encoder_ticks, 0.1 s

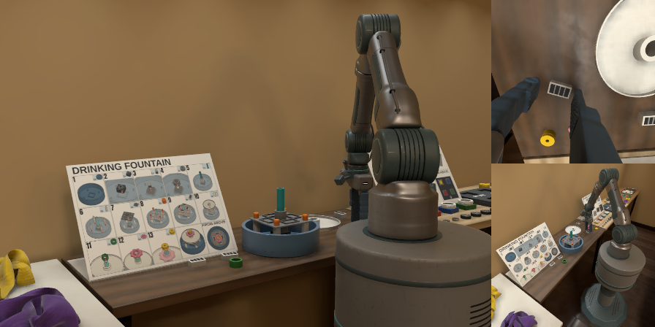R joints 43 39 112 0 29 79, 402 -344 39, 0 0 -100, 85 -53 0, 55. Torso joints 180. Base. Camera -619 1073 470, 73 -67 -14, -68 -74 -1
2535,2492,3319,2050,2379,2946,55,180,0,0,2048

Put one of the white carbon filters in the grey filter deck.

2535,2494,3319,2050,2377,2946,55,180,0,0,2048
